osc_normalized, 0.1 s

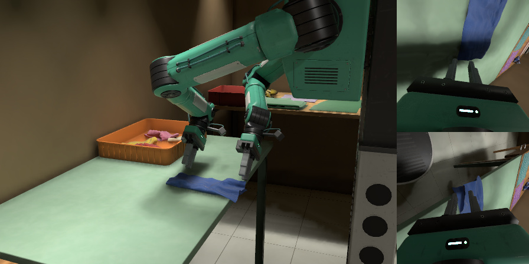R 269 55 39, 4 65 -76, 4 76 65, 28. L 483 19 40, 4 64 -76, 3 76 65, 28. Base. Camera -26 1189 489, 36 -90 -26, -93 -37 -1

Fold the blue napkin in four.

[0.004, 0.002, 0.031, 0.000, 0.000, 0.000, 0.50, 0.001, -0.002, 0.032, 0.000, 0.000, 0.000, 0.50, 0.000, 0.000, 0.000]
